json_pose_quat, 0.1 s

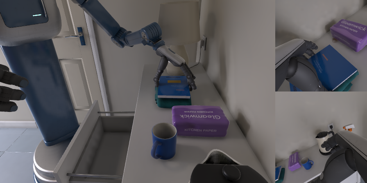R 714 -153 1151, -5 79 -61, 100 9 4, 136, tips 21 -16 175, 30 148 177, 6 149 178, -18 150 173, -40 147 146. L 648 440 872, 9 -22 -97, -87 -49 3, 136, tips 24 1 175, 34 -179 161, 4 -160 179, -31 -151 172, -49 -165 132. Camera 1152 -142 1281, -70 52 -49, 63 77 -8
{"right": {"position": [0.714, -0.153, 1.151], "rotation": [0.311, -0.600, -0.669, -0.310], "gripper": 0.136, "thumb": [0.021, -0.016, 0.175], "index": [0.030, 0.148, 0.177], "middle": [0.006, 0.149, 0.178], "ring": [-0.018, 0.150, 0.173], "little": [-0.040, 0.147, 0.146]}, "left": {"position": [0.648, 0.440, 0.872], "rotation": [0.074, 0.858, -0.499, 0.097], "gripper": 0.136, "thumb": [0.024, 0.001, 0.175], "index": [0.034, -0.179, 0.161], "middle": [0.004, -0.160, 0.179], "ring": [-0.031, -0.151, 0.172], "little": [-0.049, -0.165, 0.132]}}

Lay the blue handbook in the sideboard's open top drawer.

{"right": {"position": [0.714, -0.154, 1.151], "rotation": [0.312, -0.600, -0.669, -0.310], "thumb": [0.021, -0.015, 0.175]}, "left": {"position": [0.647, 0.438, 0.871], "rotation": [0.081, 0.858, -0.498, 0.096], "gripper": 0.135, "thumb": [0.021, -0.014, 0.177], "index": [0.033, -0.179, 0.161], "middle": [0.007, -0.143, 0.182], "ring": [-0.030, -0.141, 0.175], "little": [-0.049, -0.167, 0.130]}}
